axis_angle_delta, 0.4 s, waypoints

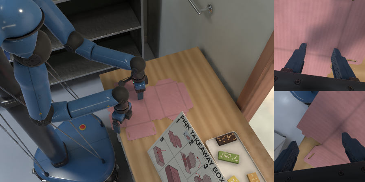R 308 -246 33, -4 -4 -100, 75 65 -5, 94. L 442 -112 30, 0 0 -100, 12 99 0, 55. Base. Camera 187 -842 1178, 18 53 -83, 93 -36 -3

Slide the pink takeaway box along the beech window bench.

right position: 0.0 0.1 -2.0
left position: 0.0 0.0 -2.2; rotation: 0.18 0.78 -0.60 0.6
base: 0.0 0.0 0.0
